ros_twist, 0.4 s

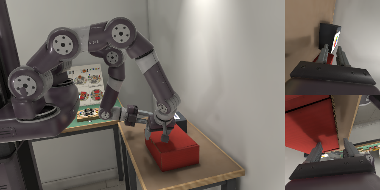R 457 -73 98, -11 57 -82, -99 -10 6, 70. L 465 137 84, 96 4 -29, 29 1 96, 29. Base. Camera 308 -913 543, 11 95 -30, 99 -14 -7

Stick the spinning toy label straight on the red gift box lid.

right_twist: {linear: {x: 0.107, y: -0.023, z: 0.065}, angular: {x: 0.01, y: -0.05, z: 0.03}}
right_gripper: {position: 0.027}
left_twist: {linear: {x: 0.072, y: -0.001, z: -0.010}, angular: {x: 0.01, y: -0.18, z: -0.01}}
left_gripper: {position: 0.030}
cmd_vel: {linear: {x: 0.000, y: 0.000}, angular: {z: 0.000}}
